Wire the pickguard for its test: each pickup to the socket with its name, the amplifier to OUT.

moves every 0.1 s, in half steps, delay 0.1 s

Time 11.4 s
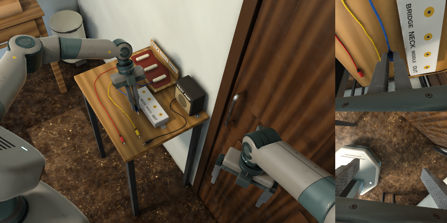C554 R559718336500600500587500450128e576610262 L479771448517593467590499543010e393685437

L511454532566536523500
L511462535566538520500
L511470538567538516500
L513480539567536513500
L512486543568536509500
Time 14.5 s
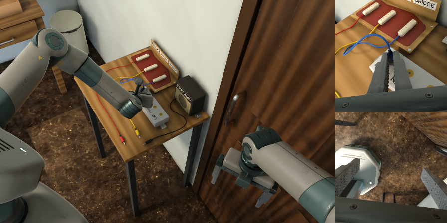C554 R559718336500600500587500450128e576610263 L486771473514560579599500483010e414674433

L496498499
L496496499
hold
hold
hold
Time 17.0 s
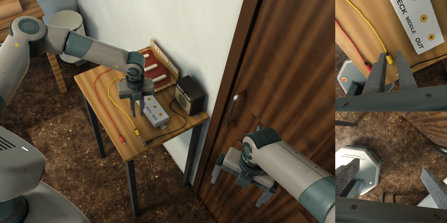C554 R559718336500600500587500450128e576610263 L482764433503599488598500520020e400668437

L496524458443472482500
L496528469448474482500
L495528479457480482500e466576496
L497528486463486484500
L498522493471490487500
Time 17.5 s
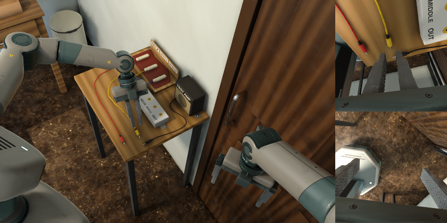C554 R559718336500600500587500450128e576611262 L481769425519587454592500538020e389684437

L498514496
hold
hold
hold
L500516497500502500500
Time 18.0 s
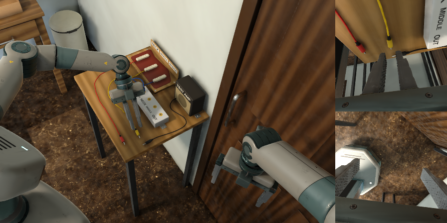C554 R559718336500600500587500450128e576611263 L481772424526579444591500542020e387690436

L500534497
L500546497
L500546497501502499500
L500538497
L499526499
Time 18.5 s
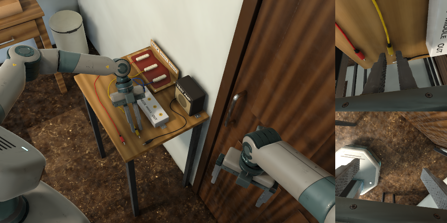C554 R559718336500600500587500450128e576611263 L481778424525579444591500541020e389694435

hold
L497508500
L499502499
hold
hold
L499500499500500500480
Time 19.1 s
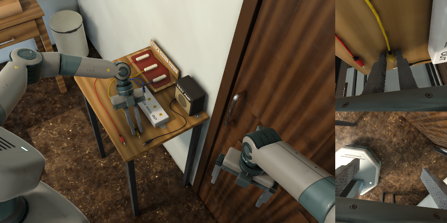C554 R559718336500600500587500450128e576611263 L481782424525579444591500541020e390696435

hold
hold
hold
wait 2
L500478500512500505500
L501458501522502509500
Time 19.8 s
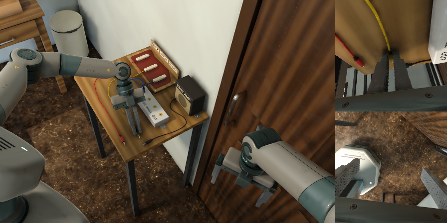C554 R559718336500600500587500450128e576611263 L481782424525579444591500541010e390696435

L504438507536510514500
L507432510544522517500e544396511
L515434516554532518500e571390506
L519438523562536519500e583384498
L522448532564540516500
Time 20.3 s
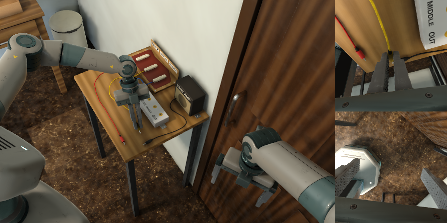C554 R559718336500600500587500450128e576611262 L483771426512593465595499530010e398677437

L525454537567540513500
L527464541568540509500
L527472544568540506500
L529480546568542500500
L529486548568542498500
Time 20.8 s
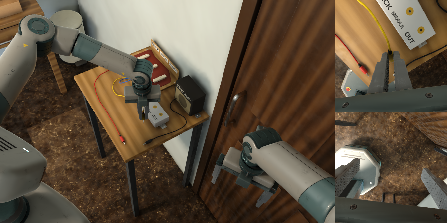C554 R559718336500600500587500450128e576611262 L488764433500600504600500505010e410662434

L529494551569542493500
L529498551568540489500
L527504550565540486500
L526506549560538482500
L521508544555530482500
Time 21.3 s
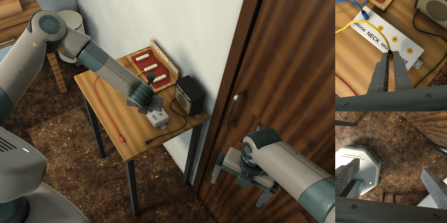C554 R559718336500600500587500450128e576611262 L494763444513585551597500475010e419658431

L518508539550522481500
L517508535543512483500
L514506532535506486500
L511504521522502491500
hold
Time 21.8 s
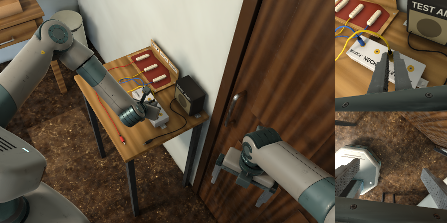C554 R559718336500600500587500450128e576611262 L498765451528566570593500463010e421665431

hold
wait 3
L497498500
L496500502
hold
hold
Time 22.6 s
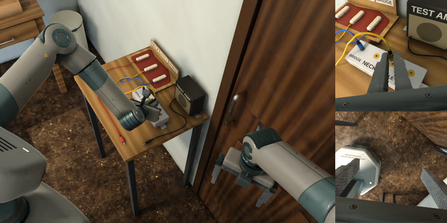C554 R559718336500600500587500450128e576611262 L499766453529561573593500463010e422667431

hold
L497498500
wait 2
L499502499
L499508499
L499514499
L497516497
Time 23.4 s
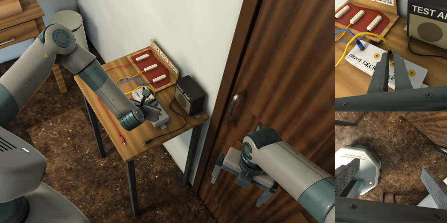C554 R559718336500600500587500450128e576611262 L499766453529562573593500463010e422668431

L497520497
L497522497
L499526499
L497528500
L497526500
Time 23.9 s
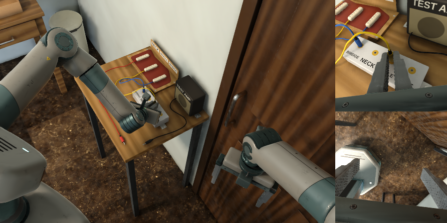C554 R559718336500600500587500450128e576611262 L499770453529561574593500463010e423672430

L497524500
L497520500
L497516500
L496506499
L496498499
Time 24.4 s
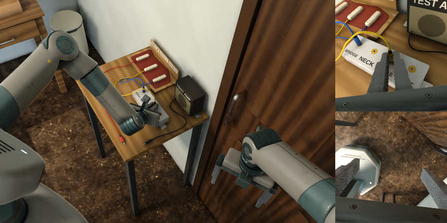C554 R559718336500600500587500450128e576611263 L499771453529560575593500463010e423673430

L496496499
hold
hold
hold
hold
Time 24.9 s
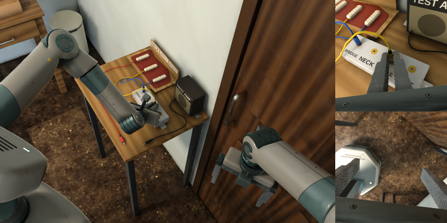C554 R559718336500600500587500450128e576611262 L499771453529561573593500463010e422672431

hold
L497494497500500500510
hold
hold
L497498500
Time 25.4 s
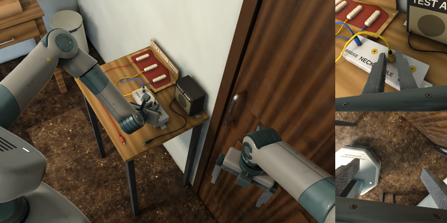C554 R559718336500600500587500450128e576611262 L498771452529561573593500463020e422672431

L496496493493500502500
L487490479482500508500
L476480461468500514500e464468513
L467474445455498519500e452454516
L459472435447492519500
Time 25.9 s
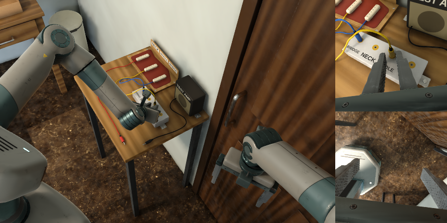C554 R559718336500600500587500450128e576611262 L496769449526570567593501463020e420669431

L454472432443480518500
L449476431441468516500
L447478431440462515500
L445480433440458512500
L442484436439458509500
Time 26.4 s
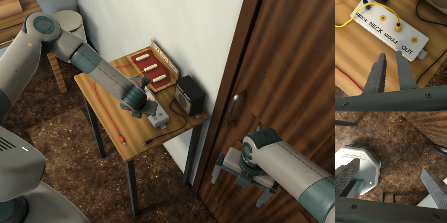C554 R559718336500600500587500450128e576611263 L487765436508592538598500479020e412660433

L443488438438458505500
L441492443438458502500
L443498447438458499500
L446502450438460497500
L449508455439460492500
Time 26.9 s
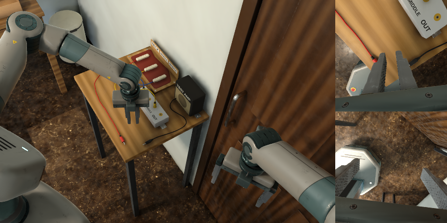C554 R559718336500600500587500450128e576611263 L476763425501600498600500508020e400662436

L453512459440458488500
L458516466443458485500e400568502
Re502500507 L464520472446460482500e402572497
L469524477450464481500
L478528482454466482500
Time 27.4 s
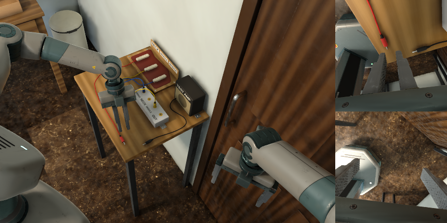C554 R559718336500600500587500450128e576610263 L468767417517589458593500538020e376677437

L485526489460472482500
L490524493465480481500
L493520496474488484500
L497512497
hold
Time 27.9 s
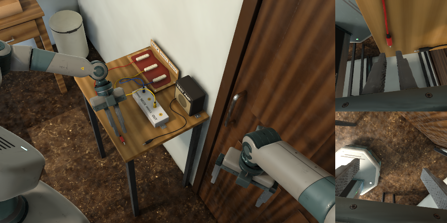C554 R559718336500600500587500450128e576611263 L466771416533576444587500550020e367688435

hold
hold
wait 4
L500500497
hold
hold
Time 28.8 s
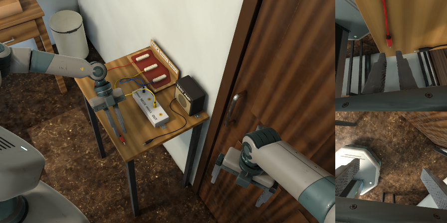C554 R559718336500600500587500450128e576611263 L466772416534575443586499550020e366690435

L498516496499502501500
L498534496499504501500
L498546496
L500546497
L500536497
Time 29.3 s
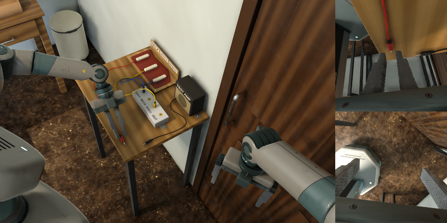C554 R559718336500600500587500450128e576611263 L466777415532574441587500549020e369694434

L499526499
L499514499
L499508499500500500500
hold
hold
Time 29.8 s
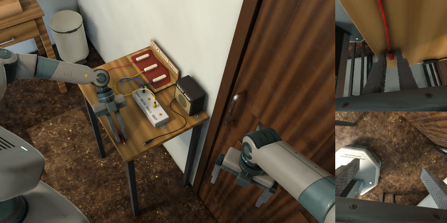C554 R559718336500600500587500450128e576611263 L466781415532574441587500549020e369696434

hold
L499502499500500500480
hold
hold
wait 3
L499482499509500505500
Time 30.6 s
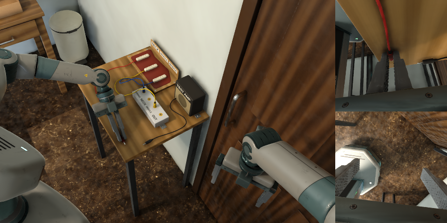C554 R559718336500600500587500450128e576611263 L466781415533574441587500549010e369696434

L501462501517502511500e512444514
L507446510529514513500
L509444517535528516500
L514446526539542517500
L518450533543550515500
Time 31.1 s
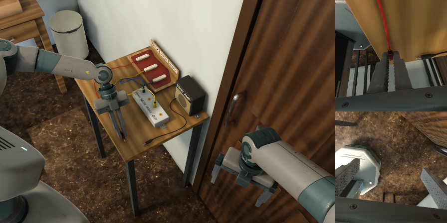C554 R559718336500600500587500450128e576611263 L467775416525582449590500544010e373687436

L521454542546554512500
L523460549548554510500
L525464553548556507500e582436497
L526468557550556502500e572440496
Re502500507 L526474560550556500500e558446494
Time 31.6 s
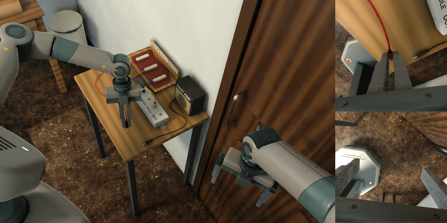C554 R559718336500600500587500450128e576611263 L472766426502597475600500505010e392670438

L528480561549556494500e541456494
L526486563549556491500e530466495
L528486564548556487500e511470497
L528490564546556483500
L528494564543556480500
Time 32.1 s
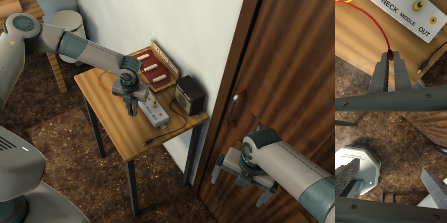C554 R559718336500600500587500450128e576611262 L478763438503600508594500467010e397662437

L528498564543554477500
L529500563541556473500
L529502560540556469500
L528504556537556466500
L526506549531552466500
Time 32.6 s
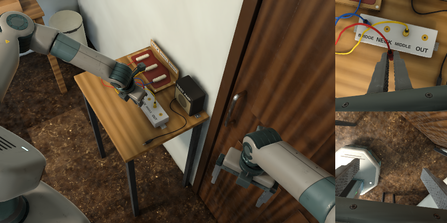C554 R559718336500600500587500450128e576611263 L483763450523593529578500437010e391664437

L526508543528548466500
L524508539527538465500
L524508536524526465500
L524508530521514468500
L524508525517506472500
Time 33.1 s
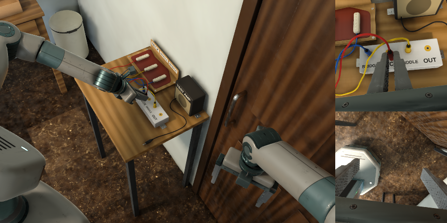C554 R559718336500600500587500450128e576611262 L489765460555576535554500416010e375677437

L516506515512502481500
hold
hold
L500498500
hold
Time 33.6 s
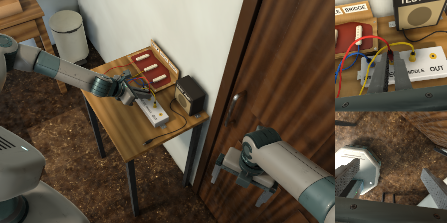C554 R559718336500600500587500450128e576611263 L492766462563567539553500415010e373684437

hold
L499500501
L499502501501500499500
L499506501
L499508501
L497508500
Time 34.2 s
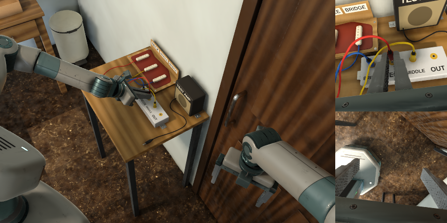C554 R559718336500600500587500450128e576611263 L492767463563567539553500415010e373685436

L499512499
L499516499
L499522499
L499526499
L499528499
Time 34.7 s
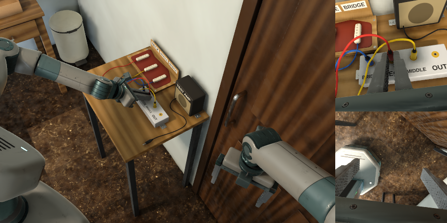C554 R559718336500600500587500450128e576611263 L492770463563567540553500415010e373687436

L499526499
L499528499
hold
L499520499
L499506499
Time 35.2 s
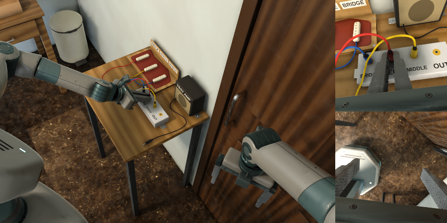C554 R559718336500600500587500450128e576611263 L492772463564565540553501415010e373690435

L499498499
L499496499
hold
hold
hold
L499496499500500500510
